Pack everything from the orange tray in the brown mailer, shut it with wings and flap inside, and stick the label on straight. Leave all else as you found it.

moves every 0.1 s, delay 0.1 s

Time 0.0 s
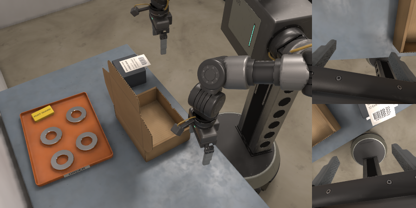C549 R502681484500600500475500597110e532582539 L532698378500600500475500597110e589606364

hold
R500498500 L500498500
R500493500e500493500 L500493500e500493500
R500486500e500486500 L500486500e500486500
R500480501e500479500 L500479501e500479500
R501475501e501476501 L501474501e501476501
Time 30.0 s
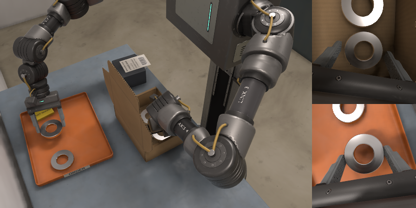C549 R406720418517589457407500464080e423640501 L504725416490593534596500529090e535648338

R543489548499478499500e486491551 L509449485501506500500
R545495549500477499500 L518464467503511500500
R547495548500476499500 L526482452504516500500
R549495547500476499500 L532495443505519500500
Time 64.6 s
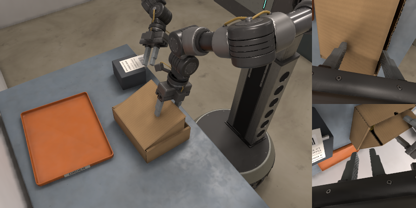C549 R491700479470547417577460449024e474651589 L507708421474595485582530550070e554608390

R504503534489526494500 L511505505500500500500
R506505530487526491500 L514499507501500498500
R508506528486525490500e565577504 L517497509
R508506525488522491500e564563503 L516499508
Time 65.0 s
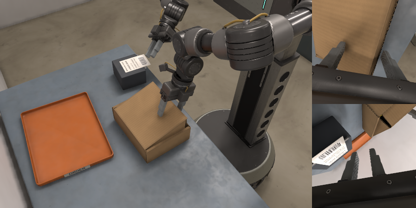C549 R493701491449541424552444435024e494679595 L512709423474595485582530550076e554608390

R507504519490518493500e566552508 L512503506
R506502513491515494500e578545515 L508506505
R505503512492514495503e597542520 L506508504
R505503515492514494500e614536516 L505510503
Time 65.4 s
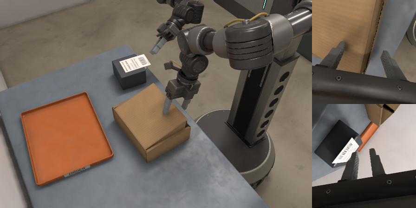C549 R495703497438538432532432434024e522697600 L515711425475596485582530550076e553610390

R506503517491515494500e623528506 L505513502
R507504518492514494500e614518495 L504515502
R504503512495510497500e573507493 L503515501
R501501505e530501496 L501514500
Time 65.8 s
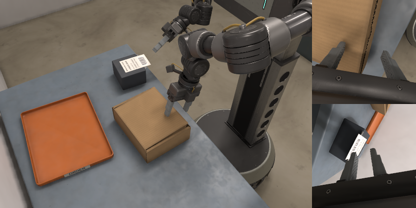C549 R497704503429537440515425436027e562705601 L517716426475596485582530549076e553614391

Re505500500 L499512500
L499509500
hold
L499500500501500499495
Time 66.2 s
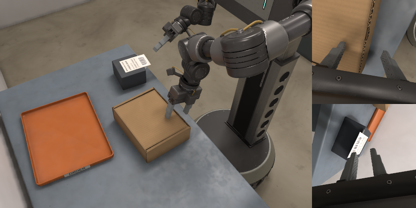C549 R497704504429536440515425436027e563705601 L517718426474595484581531549076e552616391

L499486500
L496471498501500498479
L487460493502500497500e506466498
L477461487504499494477
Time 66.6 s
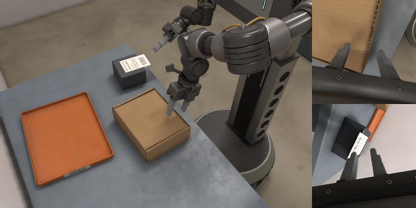C549 R497704503429537440515425436027e563705601 L515710425476596485582528550054e554609390

L466467480505498492500
L460475477506498490473
L457478475506498489500
L458479477506498490480
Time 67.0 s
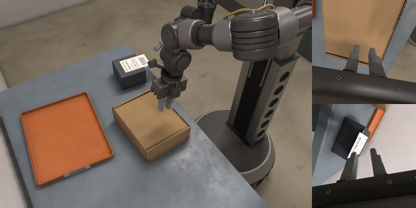C549 R497704503429537440515425436027e563705601 L501699417489599493583514553013e554602391

L465481481505498492500
L473485485504499494500
L485491491
hold
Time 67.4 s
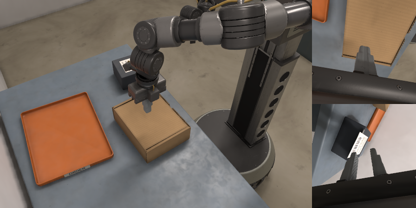C549 R497704504429537440515425436027e563705601 L490693410498600499583503555000e549602399

L499500499500499500500
hold
hold
hold
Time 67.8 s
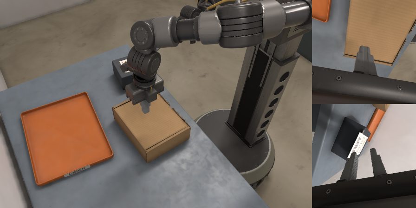C549 R497704503429537440515425436027e563705601 L490693410498600499583503556000e548602400

hold
R498505499490503496500
R496509499481506491500
R494513499475508488500
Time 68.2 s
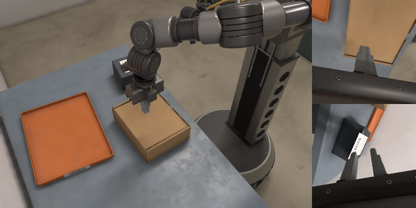C549 R496706503428533439508417445027e560703604 L490693410498600499583503556000e548602400

R493513500473508488500 L500500501
R493513499473508488500
R494513499474508488500
R490511496478507490500
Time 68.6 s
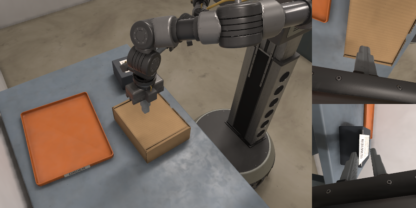C549 R493711503426524437489403477027e555701608 L490693410498600499583503556000e549602399

R485508495485505493500
R481504493492502496500
R481502493497501498487
R488501495
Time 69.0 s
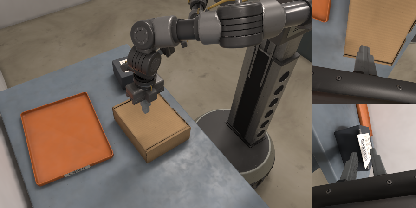C549 R487713500425520437481402492024e551702606 L490693410498600499583503556000e549602399

R495500497
hold
R500500500500500500486
R500499501
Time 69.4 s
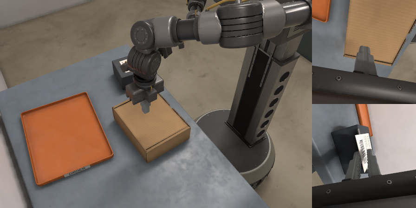C549 R486713499425520437481402492001e550703605 L490693410498600499583503556000e549602399

R500498501
hold
R501498501
R503489502e497499502
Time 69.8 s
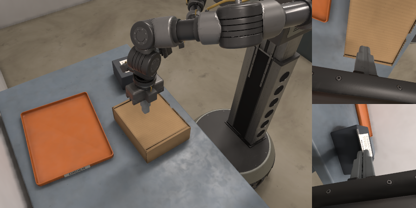C549 R486712499425520437481402491000e550702605 L490693410498600499583503556000e549602399

R505478502500500500500e499500501
R507470502
R507468497
R508472482500499500500
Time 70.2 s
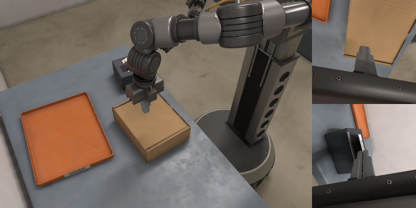C549 R488703500425520437481402491000e551703604 L490693410498600499583503556000e549602400

R508478464500498500500
R507487449500497500500
R507495443500496500500
R507499440500496500500
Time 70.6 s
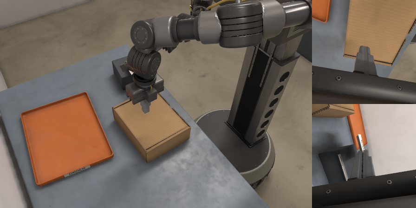C549 R491697483427520434481402491000e555712584 L490693410498600499583503556000e549602399

R506500440500496500500e499511442
R506500441500496500500e497507444
R506500440500496500500e495504447
R507500440500496500500
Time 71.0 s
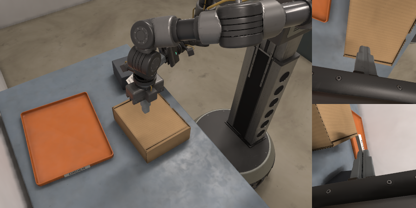C549 R494697460431520431482402490000e555715562 L490693410498600499583503556000e549602399

R507499439500496500500
R507500440500496500500
R507500442500496500500
R506500449500496500500
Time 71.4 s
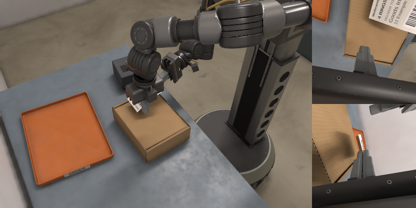C549 R496697437434520428483402489000e554713542 L490693410498600499583503556000e549602399

R504500458e488493468
R502500476e488495482
R501500491e492498494
Re498500500
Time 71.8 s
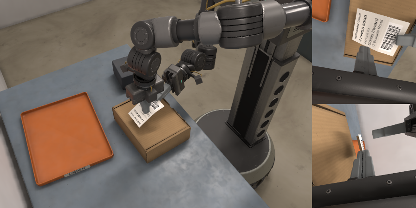C549 R498697425435520426483402489000e551711533 L490693410498600499583503556000e549602399

R501500501500499500500
hold
hold
hold
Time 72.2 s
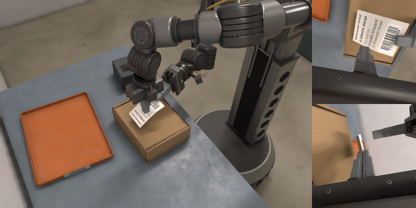C549 R498697425436520426483402488000e550711534 L490693410498600499583503556000e549602399

hold
hold
R500499502
hold
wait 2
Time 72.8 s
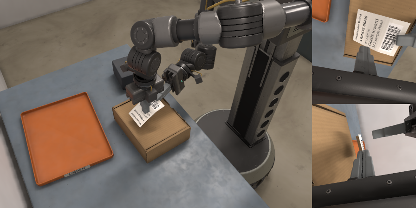C549 R498697426436520426483402489000e550712534 L490693410498600499583503556000e549602399

R504512502 L495513508e494507508
R508523504 L491526516e488515516
R510529506 L490538520e485527519
R509526506 L491539517e488530515
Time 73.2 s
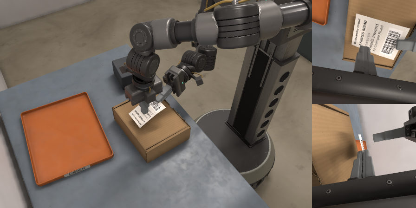C549 R500702427436520426483402488000e552712537 L488699414498600499583502556000e545607404

R508523505 L496539510e492530510
R508519504 L499534504e495524506
R505511502 L501524501
R503505501500500500510 L500515500
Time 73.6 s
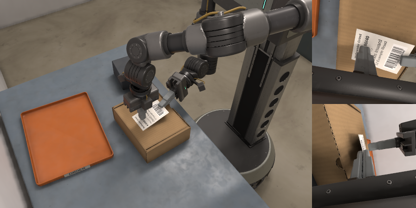C549 R503710429436520426483402488000e554713541 L486713417498600499583502556000e542617407

L500507500
L500506500
hold
hold
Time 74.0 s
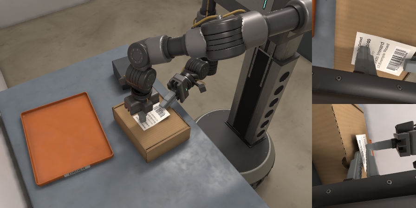C549 R503711429436519426484402489010e554713541 L486714417498600498583503556000e542618408

R499499499
R498498499
hold
R501498501500500499504
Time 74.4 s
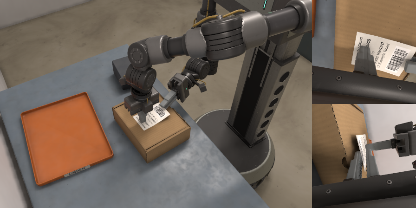C549 R503710429436519426483402489010e554713541 L486714417497600498583503556000e542618408

R511496507
R520494516500500500510
R518491527501499499500
R507489536501497497513
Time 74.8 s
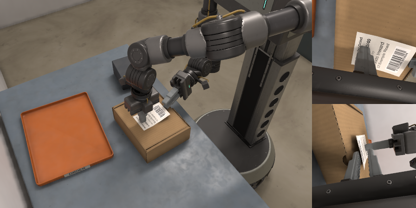C549 R508709433436520426483402488020e559714546 L486714417497600498583503556000e542618408

R489488542501495495500 L500500500
R476488545501493494513 L501495501500500500528
R469488546501493494500 L507490505
R469487546502493493513 L515488510
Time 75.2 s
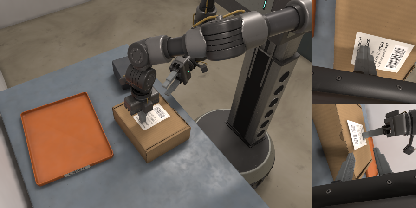C549 R504704449443525422477404485046e547714564 L486714418498600498583503556009e543616406

R470486547502493493500 L524491515
R470486547502493493513 L528497517
R470488547501493494500 L524504515
R469488546501493494508 L516510511
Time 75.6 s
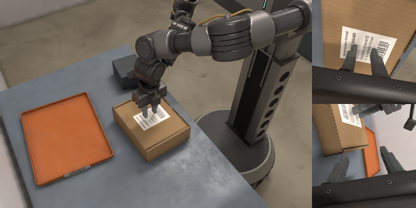C549 R492699467453532418470406481072e518700589 L495711423497600498583504556028e546613400

R473490541501493494500 L508514506
R479492533502494494500 L504514502
R488495520 L501509500
L501506499
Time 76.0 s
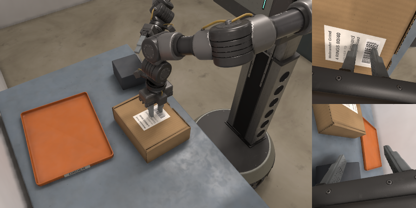C549 R482695481462536415466409477080e501678606 L498715426497600498583503556028e546616400

hold
L501505499
R499501499 L501500499e500495500
Re497498500 L501492499500500500508
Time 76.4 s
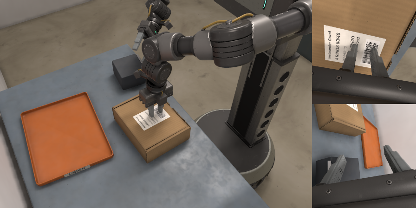C549 R482695482463537415465409476080e500677607 L498715426497600499583503556028e546616400

L501478499
L500463498500500500522
L501453492
L502449485500500500519
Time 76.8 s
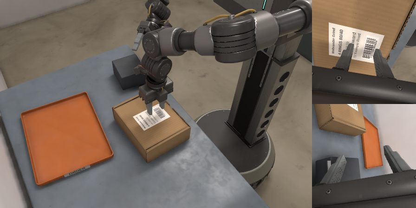C549 R481695482463537415465409476080e499677607 L498706425497600499583503556051e548607398

L503450477
L503453472500500499516e517465489
L503460472
L502468477
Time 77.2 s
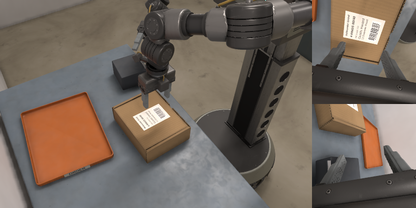C549 R482695482463537415465409476080e499677607 L499687416498600499583503556080e554594394

L501481487500500500500
L500492495
hold
hold
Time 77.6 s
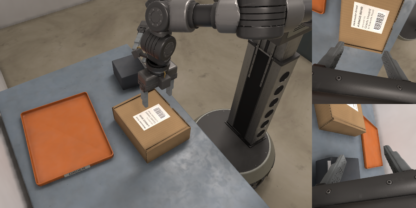C549 R482695482463537415465409476080e499677607 L500680412498600499583503556080e557591393

hold
hold
hold
hold
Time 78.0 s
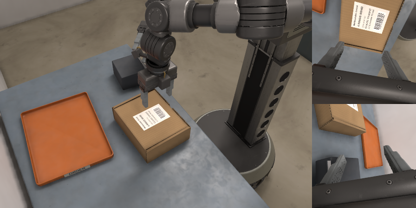C549 R482695482463537415465409476080e499677607 L500680412498600498583503556080e556591393

hold
hold
hold
hold
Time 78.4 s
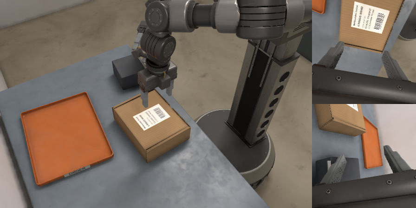C549 R481695482463537415465409476080e499677607 L500680412498600498583503556080e556591393

done
